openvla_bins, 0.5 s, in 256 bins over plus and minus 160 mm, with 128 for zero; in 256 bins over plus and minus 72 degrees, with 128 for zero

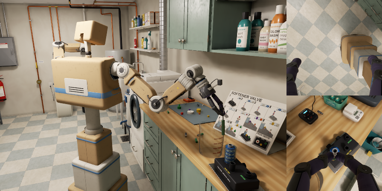R 372 80 1015, 52 84 -18, -61 22 -76, 1, tips 0 -9 146, 0 9 147. L -504 -125 1934, 2 97 26, 88 10 -47, 126, tips 0 75 146, 0 -74 147. Base. Camera 642, -2 -97 -26

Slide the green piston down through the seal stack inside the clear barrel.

142 151 119 143 126 147 0 128 128 128 128 128 128 128 128 128 128 128 128 255 128 128 128 128 128 128 128 128 128
